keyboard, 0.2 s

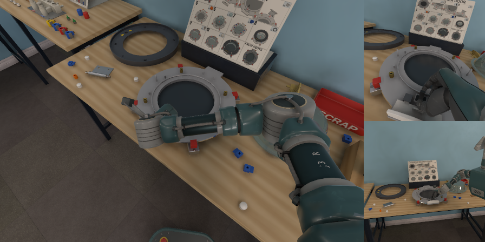R -86 554 394, -31 89 34, 66 -6 75, 9, tips 15 29 124, 15 64 125, 7 43 73, -10 40 63, -22 39 57. Base. Camera 1440, 0 82 57, 100 0 0

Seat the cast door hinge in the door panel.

> r19 x1 ring 0 0 1 little 1 0 2
